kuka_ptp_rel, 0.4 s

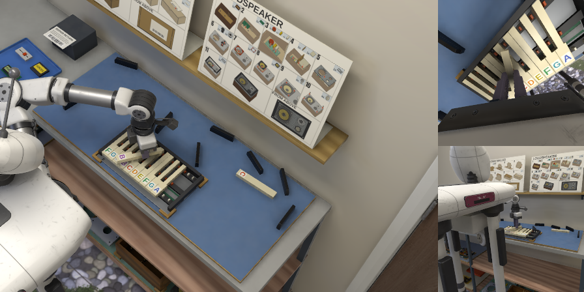R joints -71 110 71 126 63 93 -30, 590 11 70, 0 1 -100, -50 -87 -1, 12. Torso joints 447. Base. Camera -78 -715 1480, 48 33 -81, 65 -76 7

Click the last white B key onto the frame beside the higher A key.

PTP_REL {A1 17.63, A2 -0.28, A3 2.10, A4 -3.44, A5 1.39, A6 -0.16, A7 -36.06}
GRIP(0.2)
